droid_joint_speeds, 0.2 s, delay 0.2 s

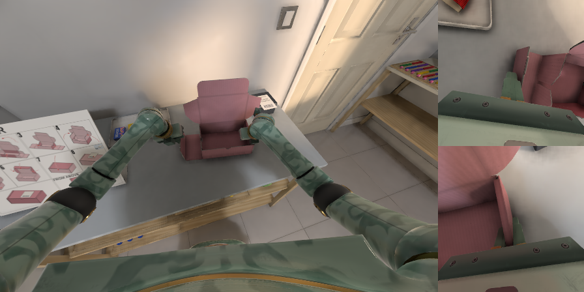R joints 35 17 -34 86 41 -89 55, 583 -178 800, 50 2 -87, 5 -100 0, 9. L joints 43 23 -41 88 67 -95 69, 562 143 829, 32 -21 -92, 2 -97 23, 0. Torso joints 329. Base. Camera 140 -5 1355, 58 -4 -81, -8 -100 0

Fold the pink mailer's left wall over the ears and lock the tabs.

[0.00, 0.00, 0.00, -0.01, 0.00, 0.00, 0.00, 1.00, -0.05, -0.03, -0.03, -0.10, -0.13, 0.17, -0.09, 1.00, 0.000, 0.000, 0.000, 0.00]
